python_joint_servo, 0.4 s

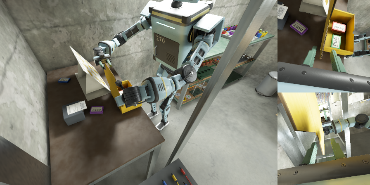R joints 62 31 -50 76 139 -50 97, 567 -60 263, 15 99 0, -99 15 2, 39. L joints 79 22 -45 43 89 -94 -85, 606 193 178, -11 -63 -77, -99 15 1, 39. Torso joints 495. Base. Camera 841 641 719, -45 -57 -69, -80 60 2
right.servo_j([1.081, 0.543, -0.878, 1.328, 2.433, -0.878, 1.690])
right.gripper.move(0.039)
left.servo_j([1.379, 0.385, -0.786, 0.755, 1.560, -1.635, -1.486])
left.gripper.move(0.039)
torso.move(0.495)
base.move(0.000, 0.000, 0.000)

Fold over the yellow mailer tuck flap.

right.servo_j([1.079, 0.545, -0.876, 1.330, 2.433, -0.879, 1.689])
right.gripper.move(0.018)
left.servo_j([1.379, 0.384, -0.786, 0.753, 1.560, -1.635, -1.487])
left.gripper.move(0.018)
